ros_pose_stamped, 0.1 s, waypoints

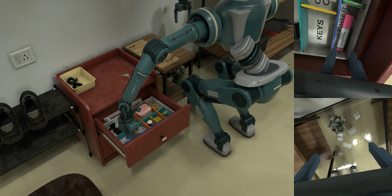R 604 -130 598, -1 0 -100, -1 -100 0, 110. L 28 695 383, -12 6 -99, -99 -10 11, 29. Base. Camera -805 1071 1386, 66 -40 -64, -56 -83 -7
right_pose: {position: {x: 0.6038, y: -0.1300, z: 0.5978}, orientation: {x: 1.000, y: -0.003, z: -0.003, w: 0.002}}
right_gripper: {position: 0.1100}
left_pose: {position: {x: 0.0278, y: 0.6946, z: 0.3833}, orientation: {x: 0.739, y: -0.671, z: -0.063, w: 0.017}}
left_gripper: {position: 0.0294}
base: {forward: 0.0000, left: 0.0000, turn_left: 0.000}

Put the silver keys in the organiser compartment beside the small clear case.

right_pose: {position: {x: 0.6038, y: -0.1302, z: 0.5979}, orientation: {x: 1.000, y: 0.000, z: 0.000, w: 0.000}}
left_pose: {position: {x: 0.0310, y: 0.6929, z: 0.4283}, orientation: {x: 0.739, y: -0.671, z: -0.061, w: 0.013}}
left_gripper: {position: 0.0484}
base: {forward: -0.0003, left: 0.0000, turn_left: 0.000}
